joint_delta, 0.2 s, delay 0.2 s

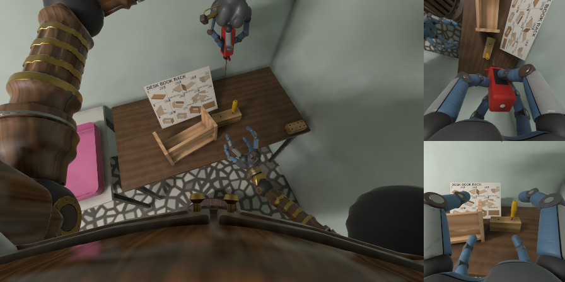R joints -61 -37 19 99 45 30 107, 510 -124 230, 91 41 -1, 29 -65 -71, 144, tips 0 -82 179, 81 0 179, 0 82 179, -81 0 179. L joints 15 90 -83 85 84 -96 -28, 737 -44 607, 10 2 -99, 12 99 4, 28, tips 0 24 176, 12 -15 171, -25 -24 175, -34 14 179. Torso joints 614. Base. Camera 97 2 1076, 42 1 -91, 2 -100 0

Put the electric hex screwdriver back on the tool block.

R502499497502500501498500t500500500i500500500m500500500r500500500 L503501501507500499504485t502470479i476511482m518544469r556493460 B501499500
